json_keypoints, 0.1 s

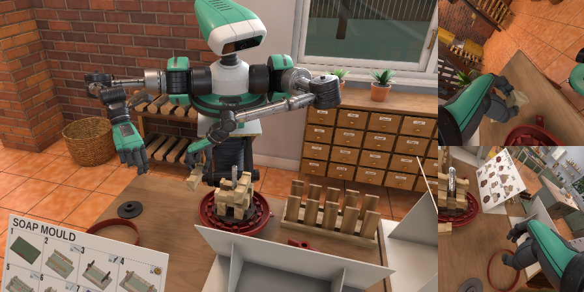R 507 -298 1051, 1 1 -100, 87 50 1, 36, tips 15 21 124, 24 72 126, 6 72 125, -10 40 66, -21 39 60. L 356 -129 927, 22 -7 -97, 34 94 1, 23, tips 15 -27 124, 24 -65 125, 6 -65 126, -10 -42 57, -21 -40 52. Base. Camera 1321 -72 1598, -86 2 -51, 3 100 -2
{"right": {"points": [505.5, -298.6, 1171.0, 482.3, -311.9, 1050.8, 530.7, -284.0, 1051.3], "thumb": [15.1, 21.4, 124.5], "index": [23.7, 72.3, 125.9], "middle": [6.0, 72.3, 125.1], "ring": [-9.8, 39.9, 65.9], "little": [-21.4, 38.9, 59.6]}, "left": {"points": [329.4, -120.9, 1044.0, 362.9, -109.2, 927.4, 348.6, -149.3, 927.1], "thumb": [14.9, -27.3, 124.1], "index": [23.9, -64.9, 125.4], "middle": [6.5, -64.9, 125.6], "ring": [-9.9, -41.6, 57.0], "little": [-21.3, -40.3, 51.9]}, "base": [0.0, 0.0, 0.000]}

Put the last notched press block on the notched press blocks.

{"right": {"points": [505.6, -298.2, 1171.0, 482.3, -311.5, 1050.7, 530.8, -283.6, 1051.3], "thumb": [15.4, 20.6, 124.5], "middle": [5.9, 71.6, 125.0], "ring": [-9.9, 40.6, 65.3], "little": [-21.0, 39.2, 59.7]}, "left": {"points": [357.9, -89.6, 1089.2, 391.2, -85.0, 973.1, 381.8, -111.4, 972.8], "thumb": [16.5, -49.2, 117.1], "index": [21.8, -53.6, 121.6], "middle": [6.1, -53.2, 120.5], "ring": [-10.6, -42.2, 55.7], "little": [-21.2, -40.9, 51.4]}, "base": [0.0, 0.1, 0.000]}
